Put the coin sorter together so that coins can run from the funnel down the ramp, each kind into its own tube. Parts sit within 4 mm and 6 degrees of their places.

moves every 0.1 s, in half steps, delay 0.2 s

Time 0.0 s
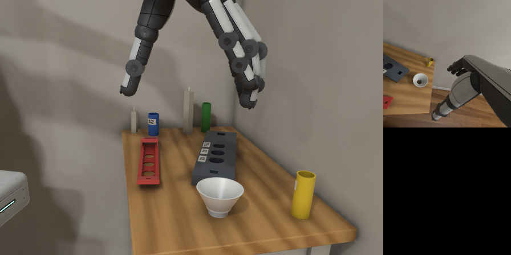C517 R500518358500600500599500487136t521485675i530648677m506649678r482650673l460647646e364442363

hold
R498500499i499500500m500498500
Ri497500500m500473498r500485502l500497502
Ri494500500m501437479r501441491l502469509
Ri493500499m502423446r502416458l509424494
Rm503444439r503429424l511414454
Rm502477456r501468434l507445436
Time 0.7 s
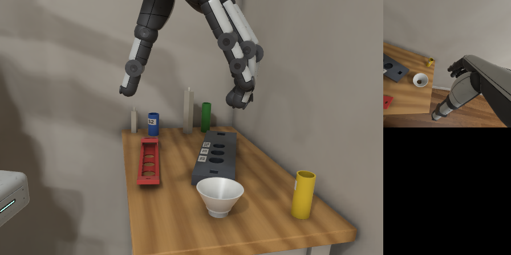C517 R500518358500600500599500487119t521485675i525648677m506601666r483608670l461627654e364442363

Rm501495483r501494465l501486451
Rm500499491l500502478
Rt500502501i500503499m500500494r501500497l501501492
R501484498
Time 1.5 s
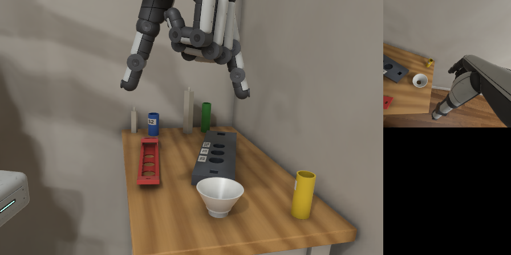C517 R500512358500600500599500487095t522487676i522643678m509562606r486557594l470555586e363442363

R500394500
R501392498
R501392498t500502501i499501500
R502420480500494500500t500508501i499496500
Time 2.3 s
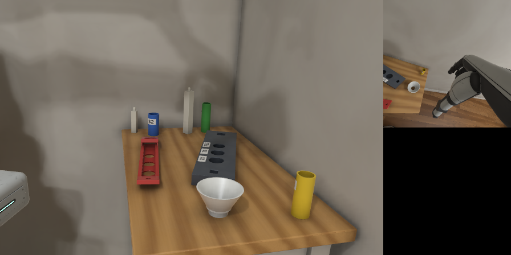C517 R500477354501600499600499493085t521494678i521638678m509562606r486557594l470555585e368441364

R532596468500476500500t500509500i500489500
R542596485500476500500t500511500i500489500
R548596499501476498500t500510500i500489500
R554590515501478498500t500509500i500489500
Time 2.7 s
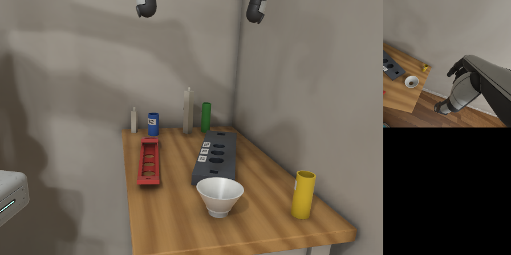C517 R505494344500600500599500511067t521504677i521622678m509562606r486557594l470555585e375441364

R559584527501480498500t500510500i500488500
R562578538499482498500t500509500i500489500
R565574548499482498500t500510500i500494500
R566568552501482498500t500510500i500496500
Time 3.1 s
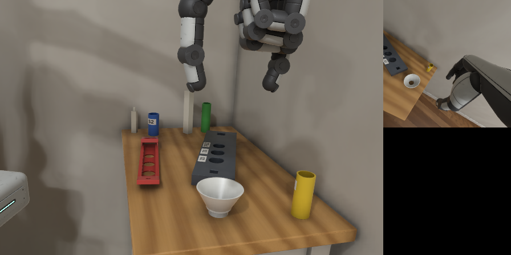C517 R519515347499600500595501530045t521518677i522607678m509562606r486557594l470555585e392441359

R565562556501484498500t500499500
R566558562501486496500t501507499i501489498m500500498r500501498l501500498
R565554564501486496500t500503500i500499500m501500500r500501500l501500500
R564552566501486496500t500507499i500496499m500500499l500500499
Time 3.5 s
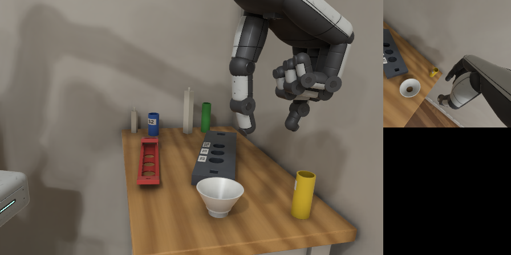C517 R534530358498600499591502542035t521525677i522602678m509562606r486557594l470555585e409445358

R564550566501488496500t500502500i499505501m500500501r500500501l500500501
R556546559501490496500i499503500
R545540548501490498500
R529534531
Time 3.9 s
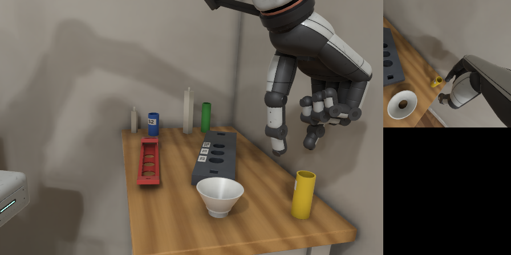C517 R548541372499600499586501551028t522532676i522599678m509562605r486557593l470555585e424452359

R514530518503498497500
R505518505
R500506500
hold
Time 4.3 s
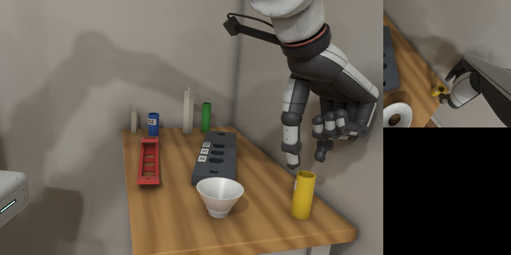C517 R553549378499600500584501554029t522531677i521601678m509562605r486557594l470555585e429456360

hold
hold
hold
hold
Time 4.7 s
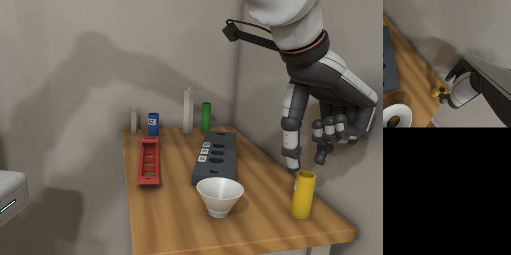C517 R554549378500600500584500554029t522531677i521601678m509562605r486557594l470555585e429455360

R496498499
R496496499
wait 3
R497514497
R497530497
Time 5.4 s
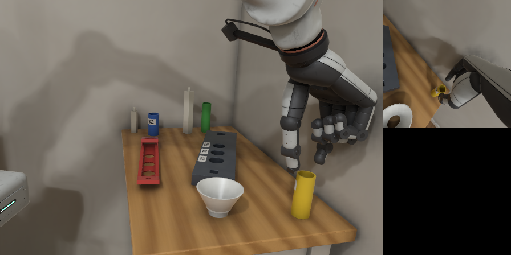C517 R553549378500600500584500554029t522531677i521601678m509562605r486557594l470555585e429455360

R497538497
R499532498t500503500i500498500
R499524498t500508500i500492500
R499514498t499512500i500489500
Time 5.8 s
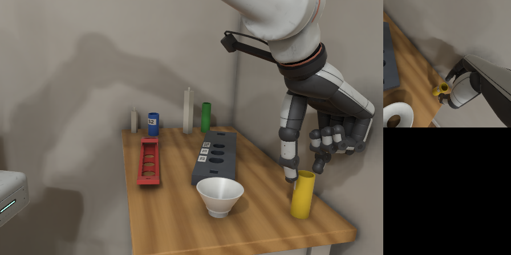C517 R553555377500600500584500554029t522532677i521601678m509562605r486557594l470555585e431457360

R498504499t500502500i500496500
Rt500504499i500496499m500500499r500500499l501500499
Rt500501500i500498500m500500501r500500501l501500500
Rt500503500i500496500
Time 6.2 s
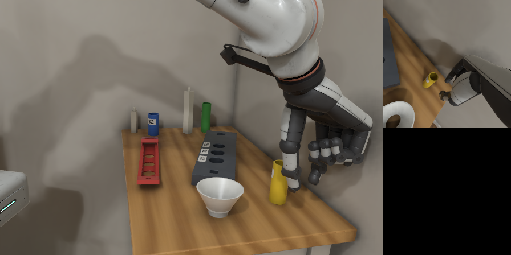C517 R553559377500600500584500554016t521540677i522593678m509562605r486557593l470555585e432457360

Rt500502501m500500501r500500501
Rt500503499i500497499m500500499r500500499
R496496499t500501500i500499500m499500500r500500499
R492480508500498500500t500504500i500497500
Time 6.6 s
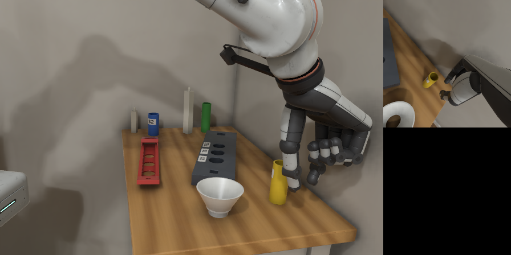C517 R553559377500600500584500554011t522543677i522589678m509562606r486557594l470555585e432457360

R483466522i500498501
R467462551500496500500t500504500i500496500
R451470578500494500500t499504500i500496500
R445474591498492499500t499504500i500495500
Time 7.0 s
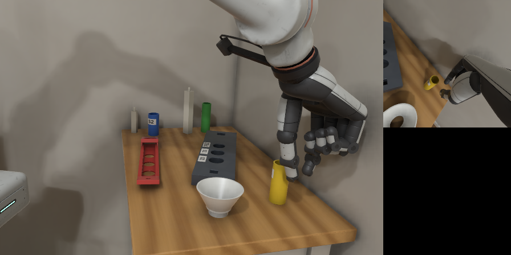C517 R550553383500600500583500555006t522547677i522586678m508562606r486557593l470555585e427454362

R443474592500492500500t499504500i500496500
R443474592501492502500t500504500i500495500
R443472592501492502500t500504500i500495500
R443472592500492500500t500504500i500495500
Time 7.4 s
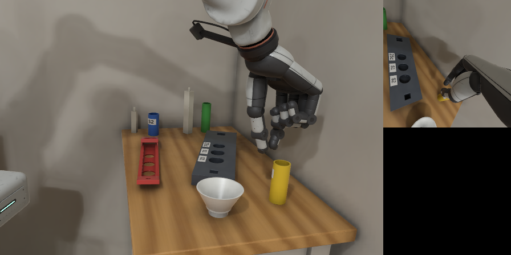C517 R538548403500600500580500560000t521552677i523581678m508562606r486557593l470555585e418449367

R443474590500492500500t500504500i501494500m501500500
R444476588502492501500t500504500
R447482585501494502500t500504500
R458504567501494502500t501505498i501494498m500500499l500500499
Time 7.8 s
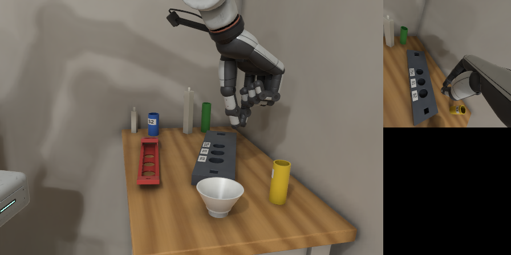C517 R526543423501600499576500565000t521556677i523575679m509562606r486557593l470555585e409446371

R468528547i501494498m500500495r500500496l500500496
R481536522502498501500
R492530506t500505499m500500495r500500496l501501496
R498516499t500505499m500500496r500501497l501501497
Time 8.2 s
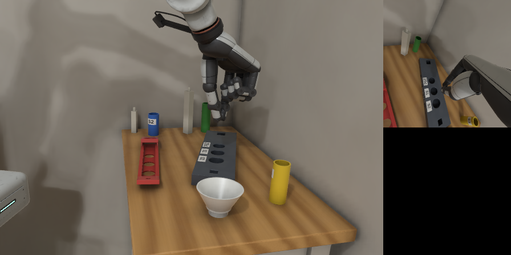C517 R519547434500600499575501567000t522556676i524574678m509562602r486557590l470555582e408446373

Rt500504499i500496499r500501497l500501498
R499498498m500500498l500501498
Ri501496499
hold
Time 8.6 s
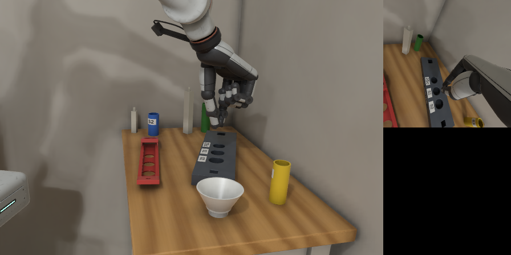C517 R519549434500600500574500567000t521557677i523574679m509562598r486558587l470557579e409446374

Rr499501499
R498498499
hold
R501498496t500503499i500497499
R510496480t500496499i499505500m500500501r500500502l501499502
R520494460t500483500i498519501m500500505r500500503l500499502
R531492440t500476500i498526501m500500508l500500504
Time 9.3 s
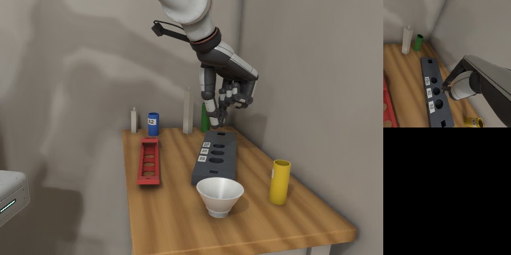C517 R520549434500600500574500567000t521556677i524574679m509562597r486559586l470557578e409446374

R540490426t500479501i498523500r500500503l500500504
R546490417500498500500i499513499r500500503l500500502
R549490416t500496500r500500503l500500502
R549492416l501499501
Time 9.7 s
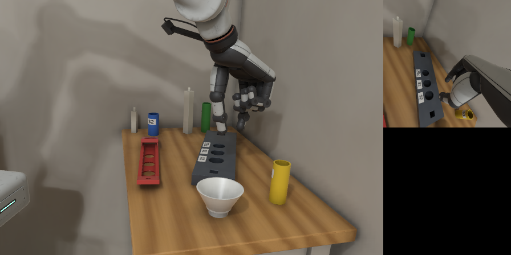C517 R529548418500600500574500567028t521532677i522601679m509562605r486558591l469556583e413447370

R547492416r500499502
R544490419l501499501
R540492424
R534496437500498500500
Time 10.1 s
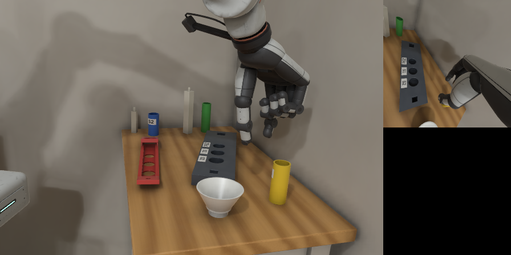C517 R539546400500600500574500568030t521531677i521603678m509562605r486557593l470555584e420450366

R526502451t500501500
R516510467
R506516485
R501512496
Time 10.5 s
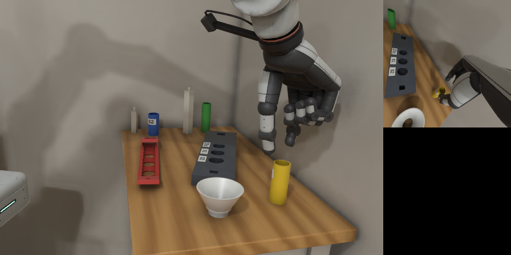C517 R545547389499600500573500568030t521531677i521603678m509562605r486557593l470555584e426453363

hold
hold
R498498499
hold
hold
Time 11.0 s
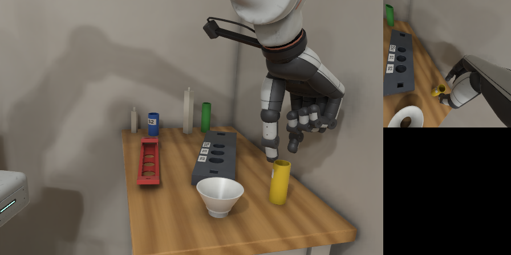C517 R546549389500600500573500568029t521532677i521603678m509562605r486557593l470555584e427454362

hold
R496514499
R498530499
R498540499
R498536499t500503500i500497500
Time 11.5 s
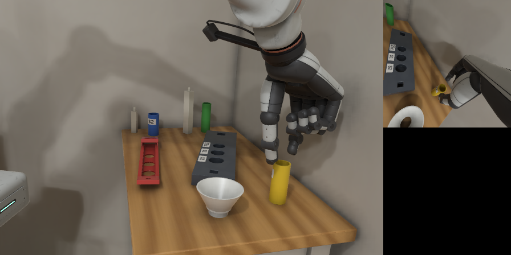C517 R546552389499600500573500568029t521532677i521603678m509562605r486557593l470555584e428454363

R499528498t500508500i500491500
R499516498t500512500i500488500
Rt500502500i500497500
R498500499t501507498i501493498m500500498r500500498l500500498
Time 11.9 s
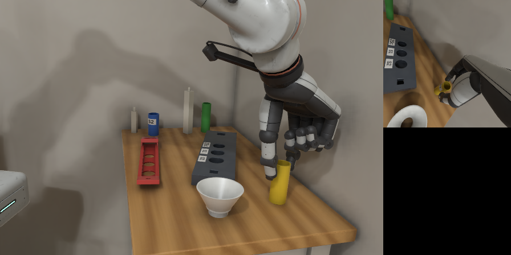C517 R546559389499600500573500568018t521539677i522595679m509562605r486557593l470555584e430456362

R498498499t500502500i500498500m499500500r500500501l501500500
Ri499501500r500500501l500500501
Rt500501500i500498499r500500501l500500501
Rt500506498i501491497m500500496r500500496l500501497
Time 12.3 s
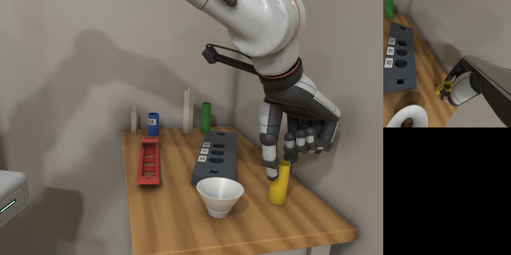C517 R546559389500600500573500568014t522542677i522593678m509562605r486557593l470555584e430456363

R498496501t501511496i502485496l501501496
R493480509t501512497m500500495r500500496
R483462522t501513497m500500495r500500496l501501496
R467454549r500500496
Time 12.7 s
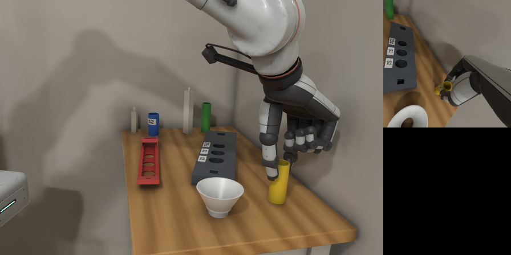C517 R545558390499600500573500568013t522542676i522590677m509562601r486557590l470556581e429455363

R454458574m500500496r500501496l501501497
R446458589500502500500m500500496r500501496l500501497
R444460588
R446458589m500500496r500501496l500501497
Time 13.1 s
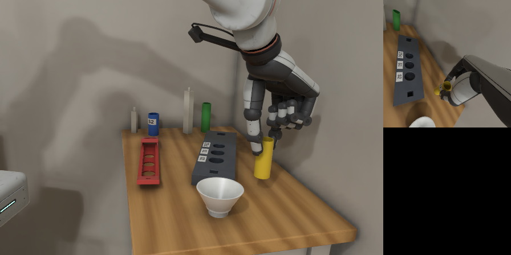C517 R538550402500600500573500568013t521542676i522590677m509562596r486558586l470557577e422451366

R446462589500500500500m500500496l500501497
R443468590
R447482585m500501497r499502498l500501498
R460512561
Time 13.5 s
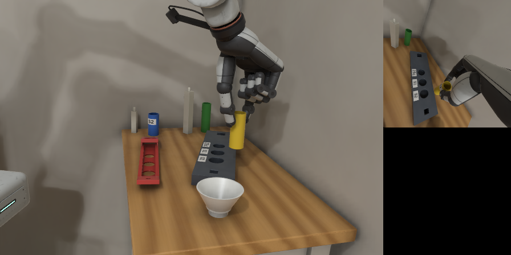C517 R525541424500600500574500567013t521542676i522590677m509562591r486559581l469559573e409446371

R475540539
R487544517
R495532505
R496516499
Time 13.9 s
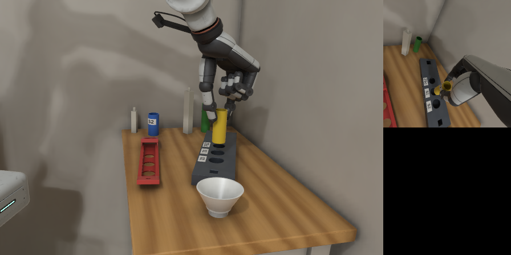C517 R519547434500600499574500567013t521542676i522590677m509563589r486560580l469560572e408446373

hold
hold
R499498498
hold
hold
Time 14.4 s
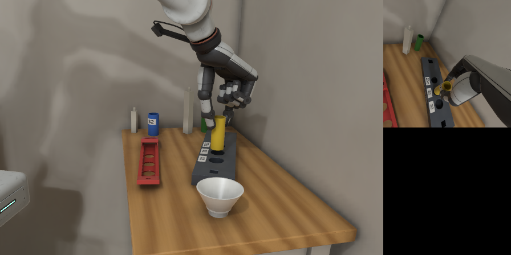C517 R519550434500600500574500567013t521542676i522590677m509563589r486560580l469560572e409446374

R498498499500502500500
hold
hold
R501500498
R502502499
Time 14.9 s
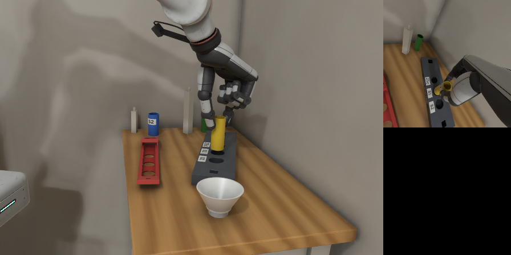C517 R519550434500600500575500567013t521542676i522590677m509563589r486560580l469560572e409446374

R502508501
R500510500
R497514497
R497516497
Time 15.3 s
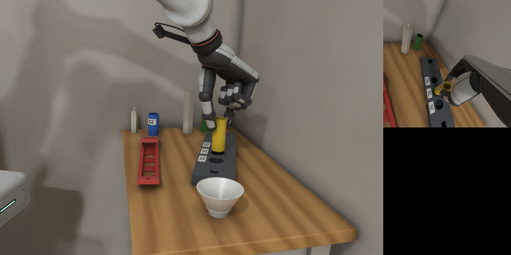C517 R520551435500600500575500567013t521542676i522590677m509563589r486560580l469560572e410447374

R498518499
R498518499
R499514498
R499506498
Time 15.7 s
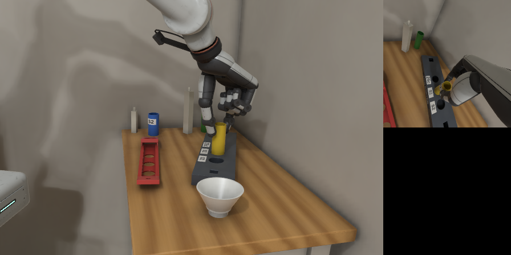C517 R520555435500600500575500567013t521542676i522590677m509563589r486560580l469560572e412447375

hold
hold
Rt501507499i501494499
R496496499t501500500i500499500
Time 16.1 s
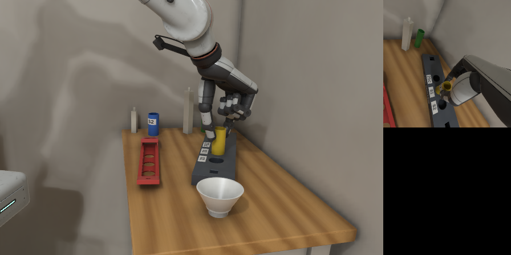C517 R520557435500600500575500567013t521542676i522590677m509563589r486560580l469560572e412447375

Rt500499500i500501500
Rt500498500i500501500
Rt500498500i500502500
Rt500497500i500503500
Rt500494500i500507500m500499506r500499502l501498504
